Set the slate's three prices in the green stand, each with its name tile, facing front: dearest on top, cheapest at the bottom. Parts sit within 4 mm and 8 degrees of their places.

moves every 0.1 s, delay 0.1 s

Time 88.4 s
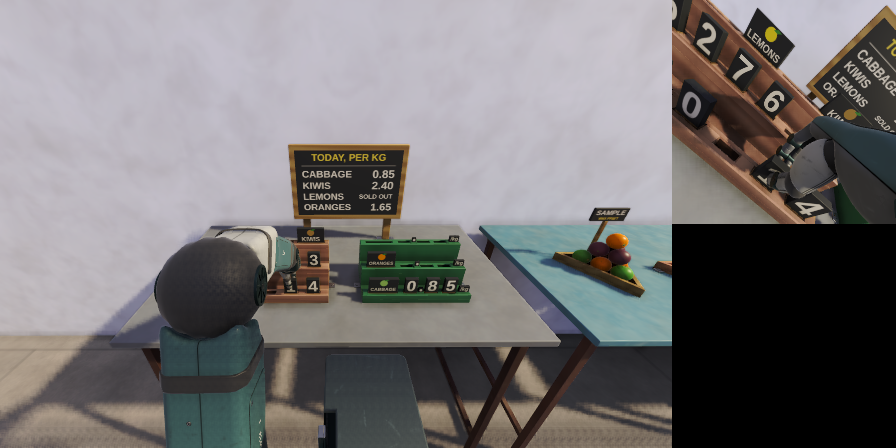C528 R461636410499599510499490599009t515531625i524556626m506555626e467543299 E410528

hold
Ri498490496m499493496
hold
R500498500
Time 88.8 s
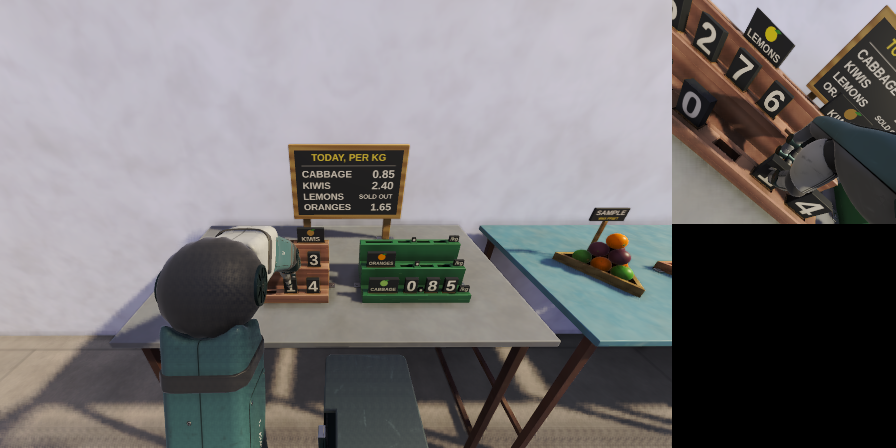C528 R461636410499599510499490599007t516534624i525555626m507556625e467543299 E410528

R500490500
R500480500
R500472500
R500466502
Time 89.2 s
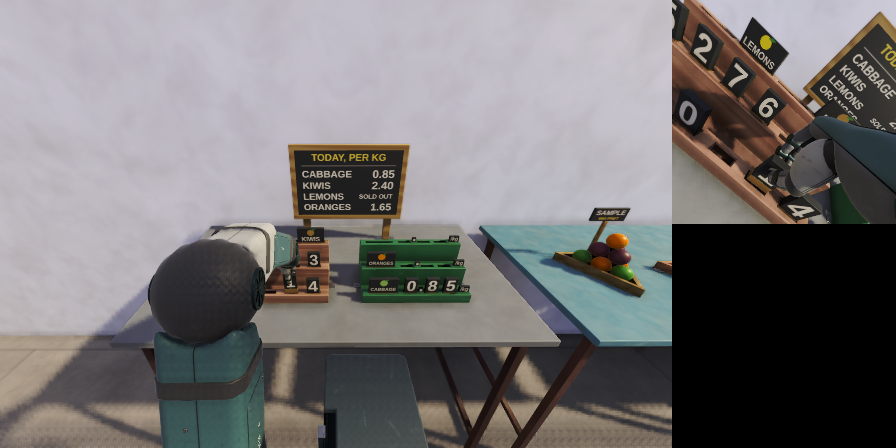C528 R461631410499599510499490599007t515534624i525555626m506556625e467543297 E410528

R500460505499500500500
R500457508
R500456514499500500500
R499460520499500500500
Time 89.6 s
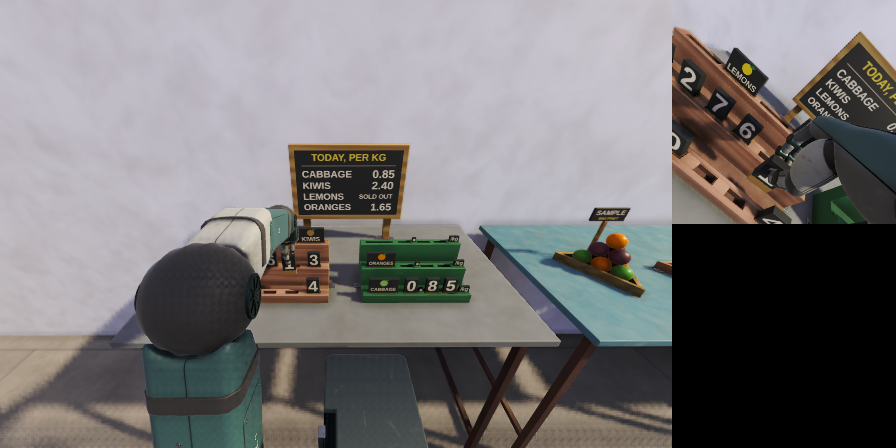C528 R461613412499600509499491600007t515534624i525555626m506556625e467541293 E410528

R499470526499500500500
R499480529499500500500
R499489526499500500500
R499495519
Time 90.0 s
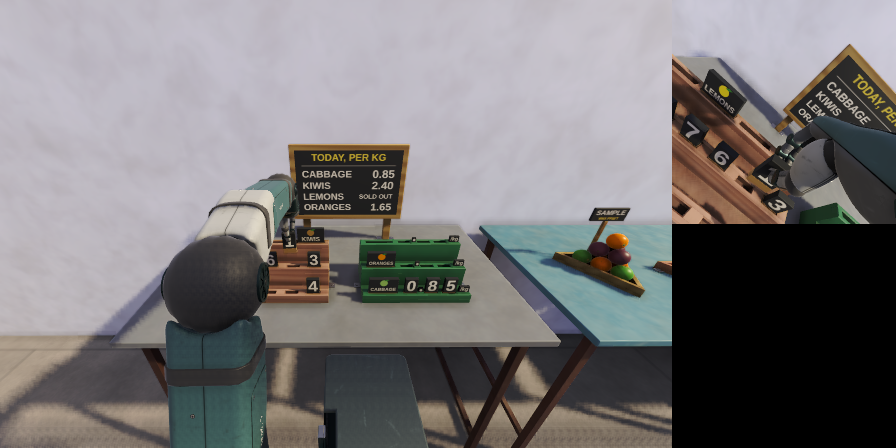C528 R461601423499600507499493600007t515534624i525555626m506556625e467544301 E410528

R500499510
hold
hold
hold
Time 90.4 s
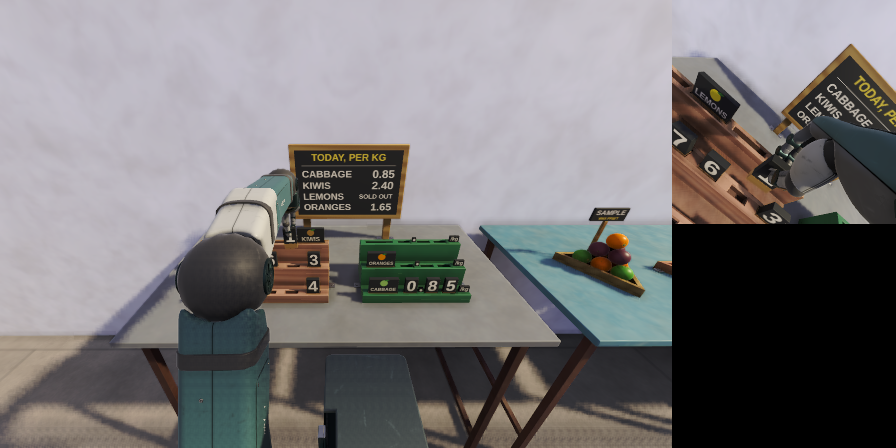C528 R460600427499600507499493600007t515534624i525555626m506556625e467547307 E410528

B498500500
B491500500
B481500500
B471500500
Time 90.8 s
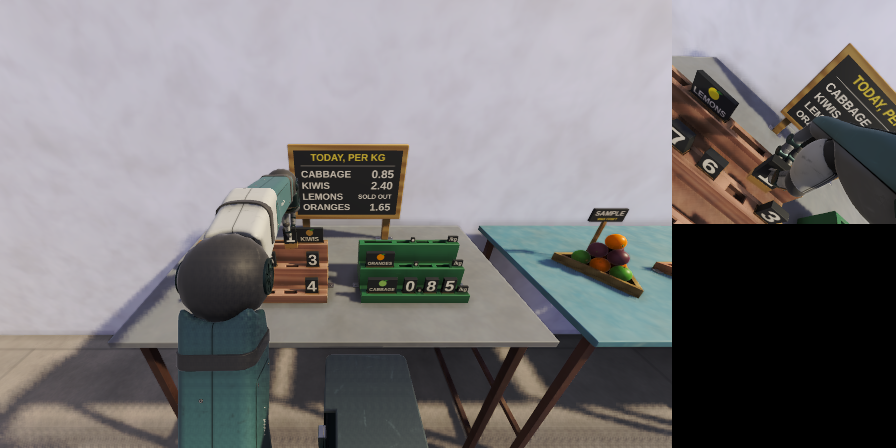C528 R461601427499600507499493600007t515534624i525555626m506556625e467547307 E410528

Rt503517494i497490496m500493497 B462500500
B454500500
B447500500
B442500501
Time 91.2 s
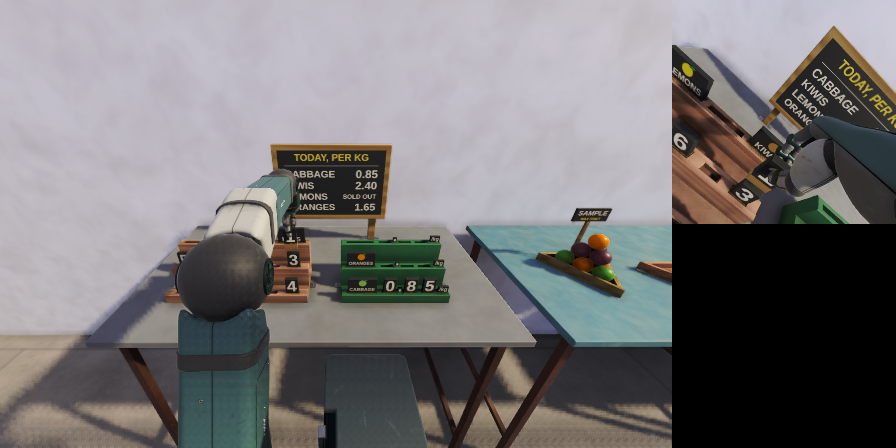C528 R461600427499600507499493600006t515534624i525555626m507556625e464547307 E410528

B437500501
B434500501
B432500500
B433500500
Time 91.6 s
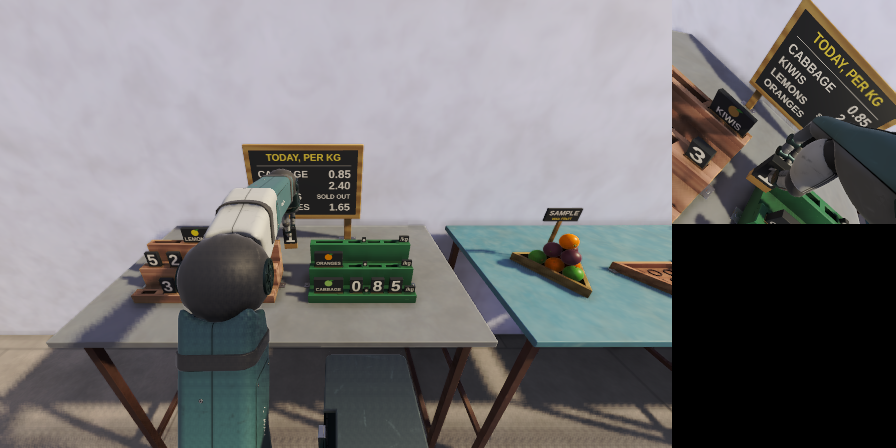C528 R461600427499600507499493600006t515534624i525555626m507556625e463547306 E410528

B434500500
B437500501
B442500501
Rt504517495i497489496 B448500500
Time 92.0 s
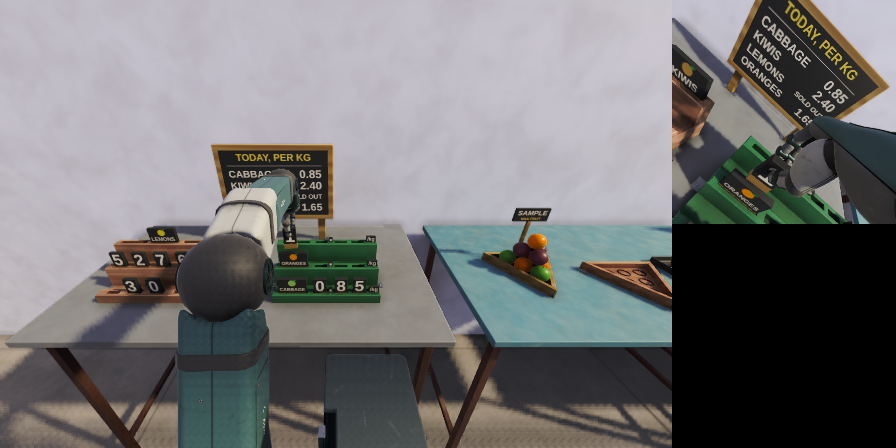C528 R460600427499600507499493600006t515534624i525555626m507556625e463547306 E410528

B455500500
B463500500
B471500500
B481500500
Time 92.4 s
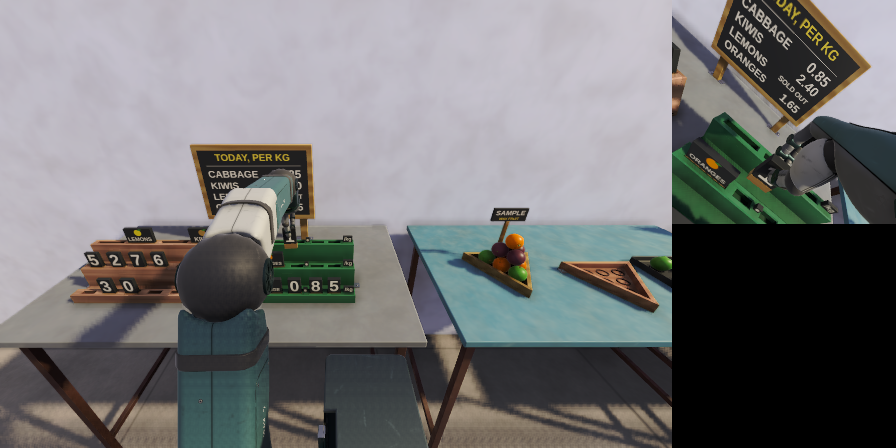C528 R460600427499600507499493600007t516534625i524555626m507556625e465547306 E410528

B491500500
hold
hold
hold
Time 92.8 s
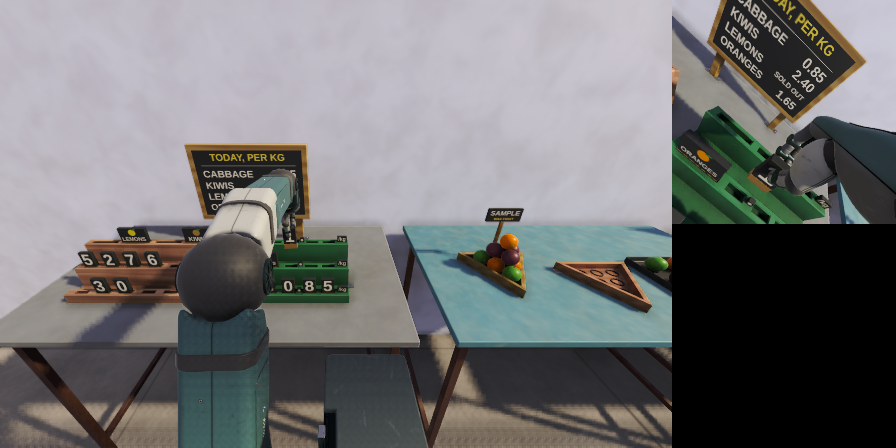C528 R460600427499600507499493600007t516534625i524555626m507556625e467547307 E410528

hold
hold
R499510500499501501500
R498520500498501501500
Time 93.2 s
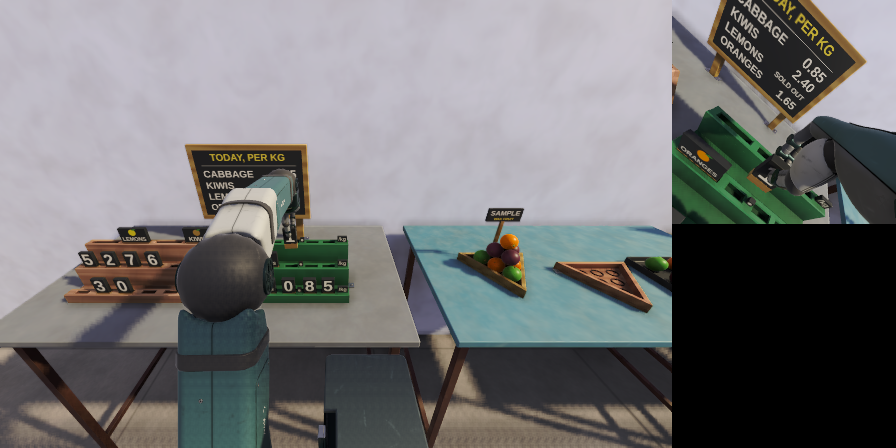C528 R460601427499600507499493600007t516534625i524555626m507556625e467547307 E410528

R497528501497501501500
R498532501498501501500
R499528500
R499521499
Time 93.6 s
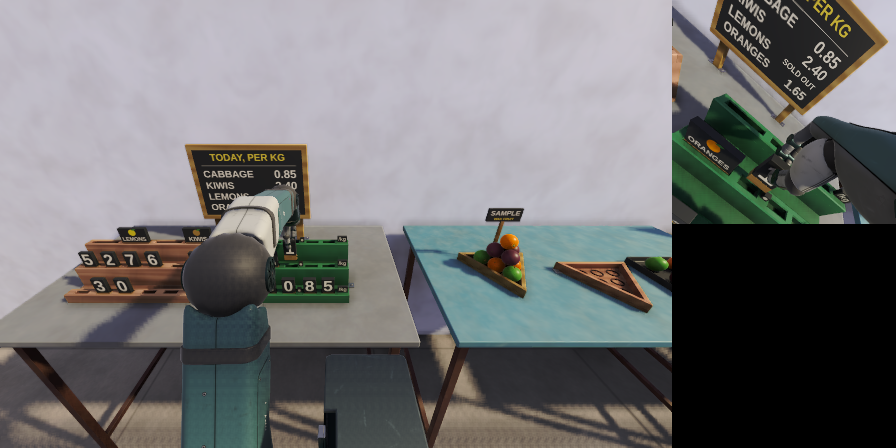C528 R460613427497600504501496600007t516534625i524555626m507556625e467548309 E410528

R500515499
R500511500499500500500
R500509500
R500509500
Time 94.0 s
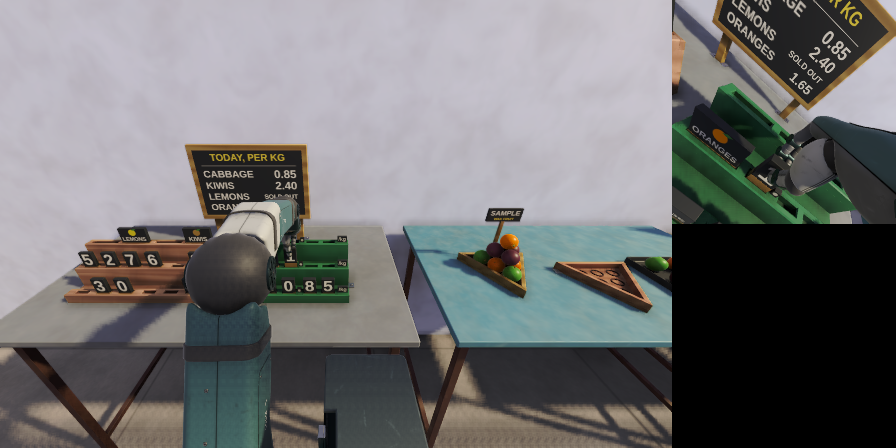C528 R459620427497600503501497600007t516534625i524555626m507556625e467549310 E410528

R500509500m499494498
R500508500
R500505500
hold
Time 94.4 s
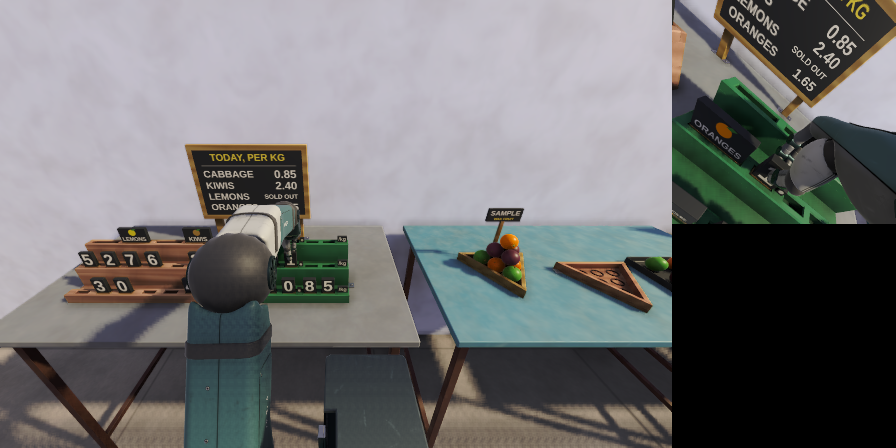C528 R459623427497600503501497600007t516534625i524555626m507556625e467549311 E410528

hold
Rt502513496i498491497m499496498
R500500500t501504499i499497499m500499499
Rt500499500i500501500m500501500
R500499500t500497500i500503500m500503500
R500496500t500495500i500506500m500505500
R500492500t500487499i501516499m500514500
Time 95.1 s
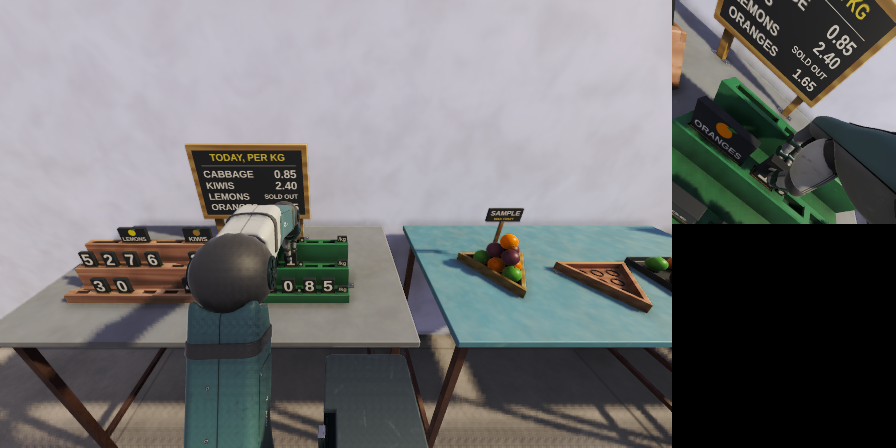C528 R459623427497600503501497600010t516532625i524557626m507557626e467549311 E410528

R500485500t499491499i499513499m500512500
R501478499501500500500t499496500i499508500m500508500
R503474498503500499500i499502500
R506476496505499499500t500501500
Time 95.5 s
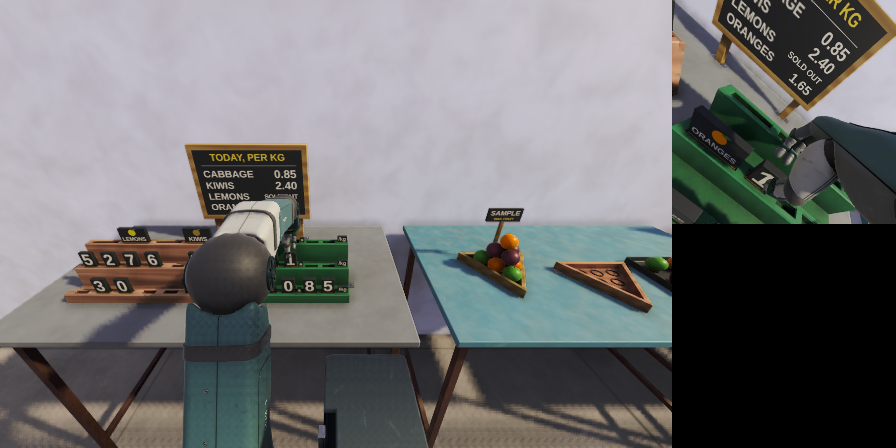C528 R460617427497600504501496600033t515522624i524570625m507570625e467548310 E410528

R508484495505499498500
R509492495503499498500
R506497496
hold
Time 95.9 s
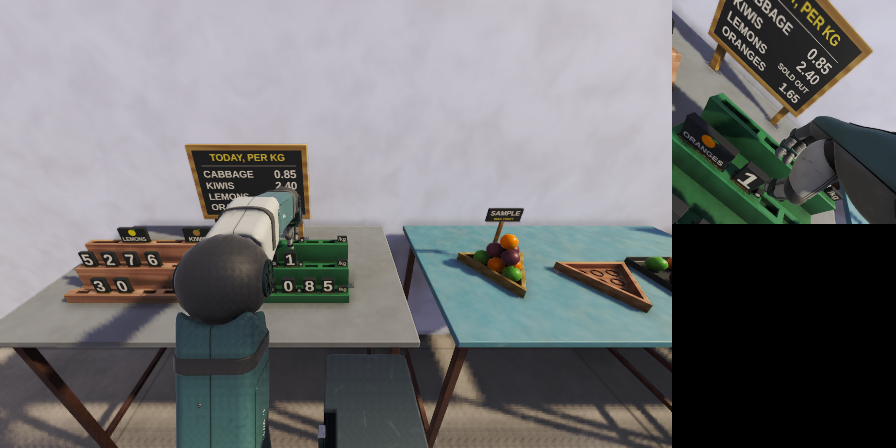C528 R463609426500600510499490600032t515523624i524571625m507570625e467546305 E410528

R501500500
hold
hold
R500500500501500500500
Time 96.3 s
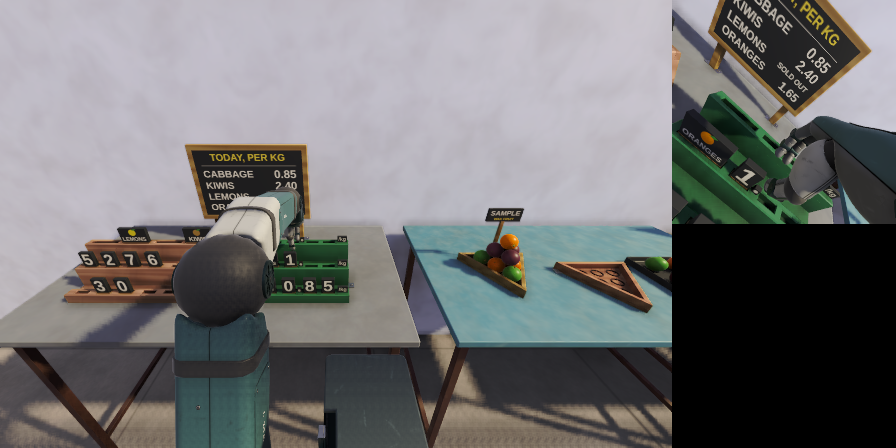C528 R463609425500600510499490600032t515523624i524571625m507570625e468545304 E410528

B502500500
R500500500500500500500 B508500500
R499500500 B517500500
B526500500
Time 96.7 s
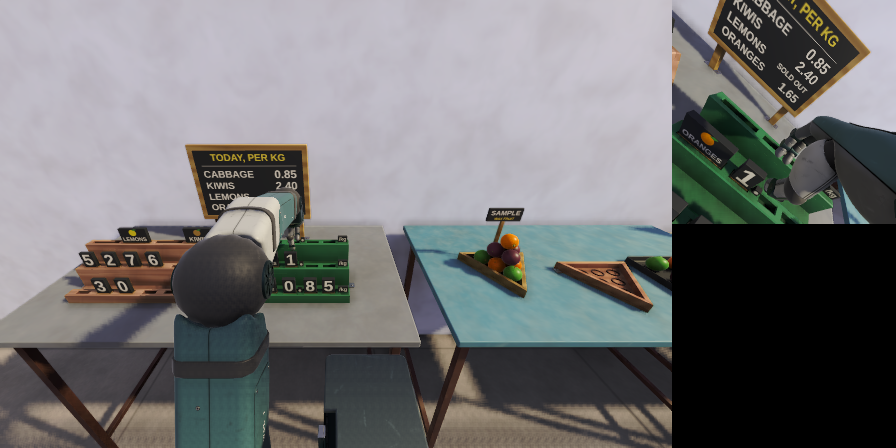C528 R463609425500599511499489599032t515523624i524571625m507570625e467545304 E410528

B534500500
B542500500
B549500500
B555500500
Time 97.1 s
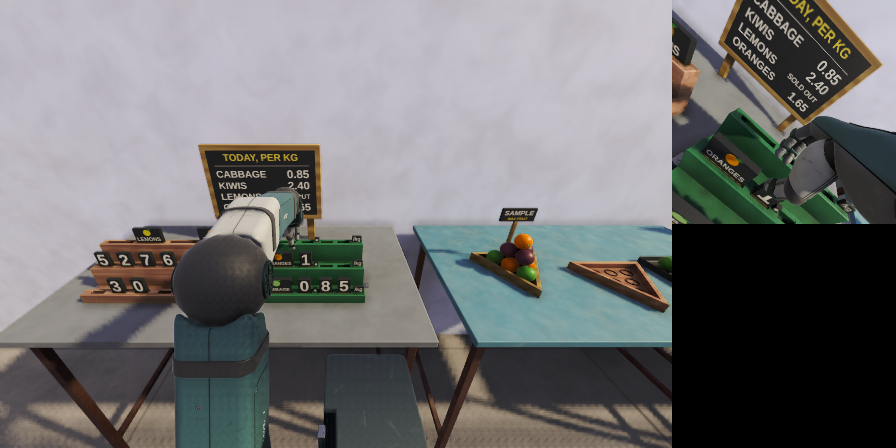C528 R463609425500599510499490599032t515523624i524571625m507570625e467545304 E410528

B560500500
B564500500
B567500500
B568500500
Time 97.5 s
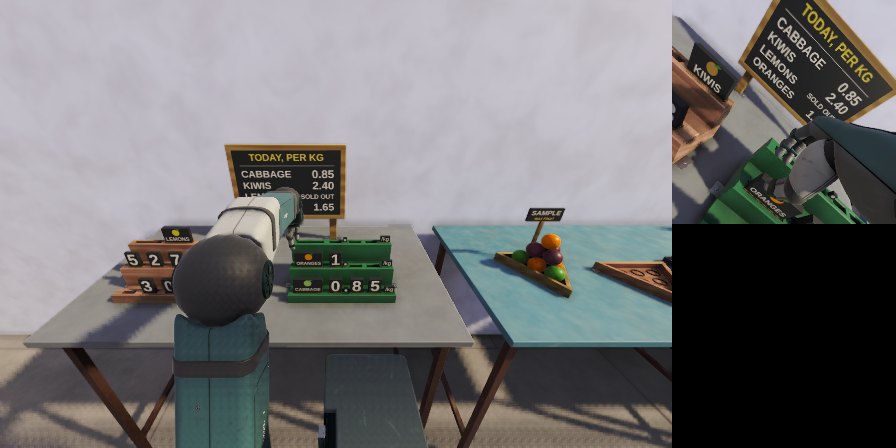C528 R463609425500599510499490599032t515523624i524571625m507570625e467545304 E410528

B569500500
B569500500
B567500500
B564500500
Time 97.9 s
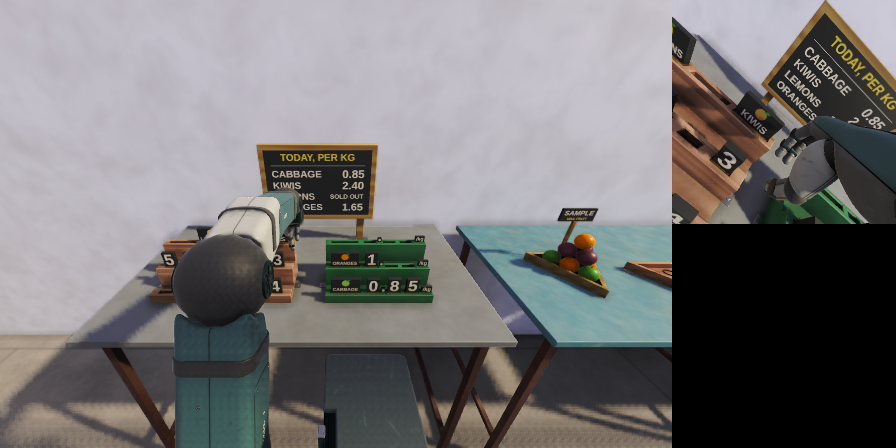C528 R463609425500599510499490599032t515523624i524571625m507570625e468545304 E410528

B560500500
B555500500
B549500500
B542500500
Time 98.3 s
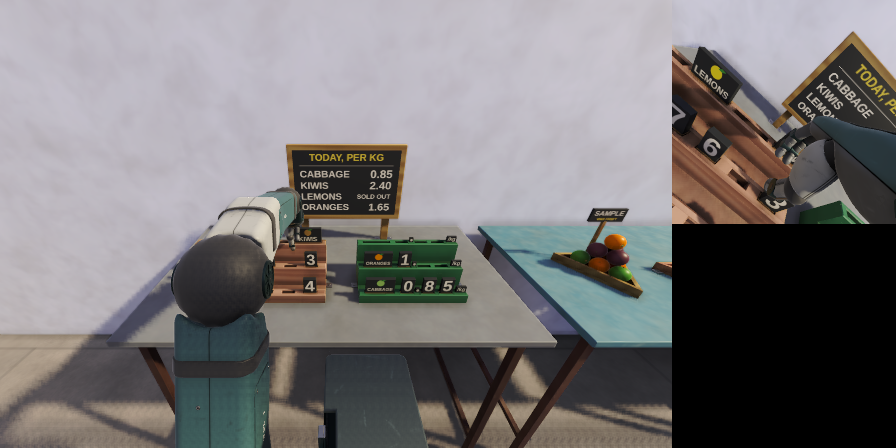C528 R464609425500599510499490599032t515523624i524571625m507570625e468545304 E410528

B534500500
B526500500
B518500500
B509500500
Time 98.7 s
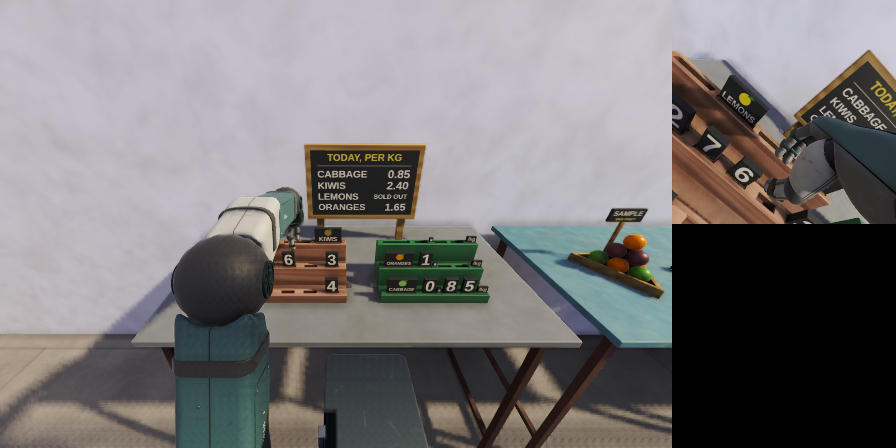C528 R464609425500599510499490599032t515523624i524571625m507570625e468545304 E410528

hold
hold
hold
hold
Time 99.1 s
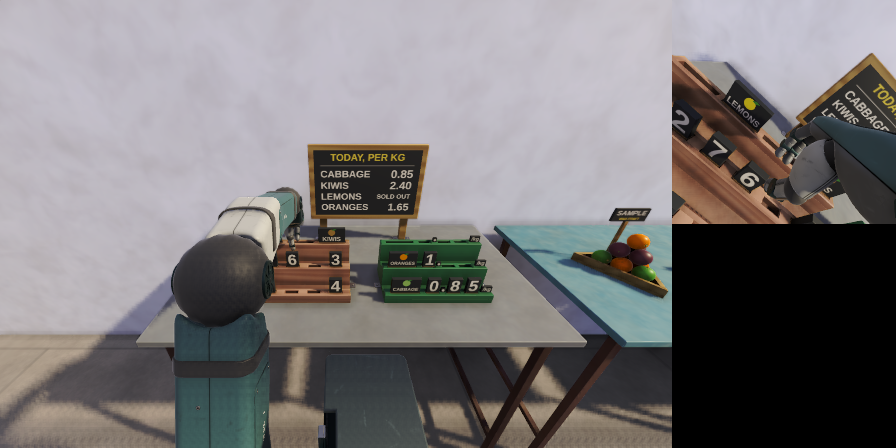C528 R463609425500599510499490599032t515523624i524571625m507570625e467545304 E410528

hold
R500502500t500501500i500499500m500498500
R496513502t500504500i500495500m500495500
R493524503500500501500m500495500
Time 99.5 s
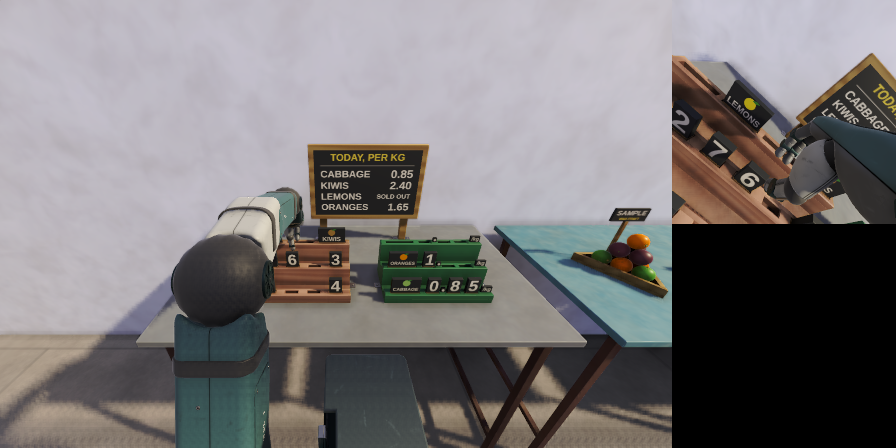C528 R463610425500599510499490599032t515523624i524570625m507570625e468545304 E410528

R494528503t500504500i500495500m500494500
R496524503t500504500i500495500m500494500
R498517502t500504500i500495500m500494500
R500511501t500504500i500495500m500494500
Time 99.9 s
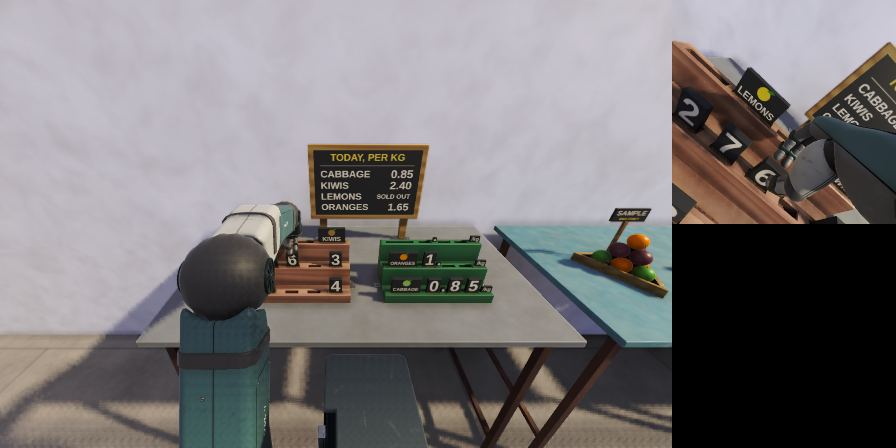C528 R461620427499599510499490599021t515528624i524564626m507563626e467547308 E410528

R500505500t500504500i500494500m500494500
Rt500504500i500494500m500494500
Rt499504500i500494500m500494500
Rt500499500i500494500m500499499
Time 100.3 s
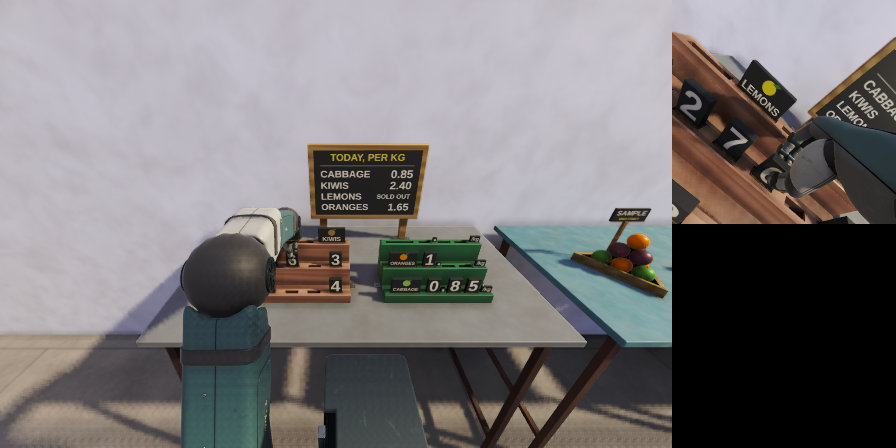C528 R461623427499599510499490599010t516532624i524558626m507557626e467548309 E410528

Rt500504499i500498499m499497498
Rt501511497i499497498m499495497
Rt501517495i498495497m499493497
R500500500500500500500t502518494i498493497m500492496
